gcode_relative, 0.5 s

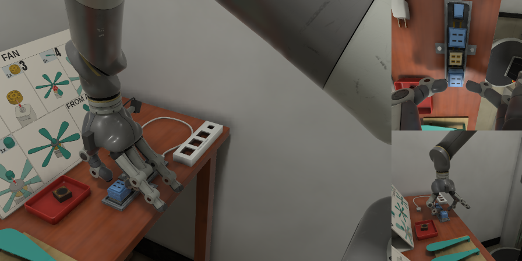R 612 -56 49, -5 -1 -100, -99 -14 5, 36, tips 0 -31 158, 30 125 157, 0 28 160, -30 125 157. Camera 151 319 547, 49 -69 -54, -81 -59 2

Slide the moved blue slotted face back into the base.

G91 G1 X0.5 Y-0.3 Z-11.0 A0.0 B0.0 C-0.2 S35.3
